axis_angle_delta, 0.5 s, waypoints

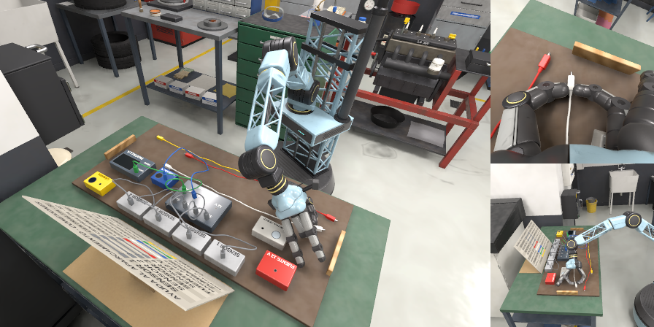R 625 650 21, -41 60 -69, 75 65 12, 6, tips 0 -18 157, 30 120 161, 0 11 159, -30 123 158. Base. Camera 1082 889 704, -44 -58 -68, -83 56 5

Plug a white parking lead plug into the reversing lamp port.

position: -0.1 0.2 1.5; rotation: -0.38 0.92 0.00 0.2; gripper: 0.0; thumb: 0.0 1.5 -0.8; index: 0.0 -1.5 1.0; middle: 0.0 -2.2 -1.4; ring: 0.0 -1.2 0.9
base: 0.0 0.0 0.0
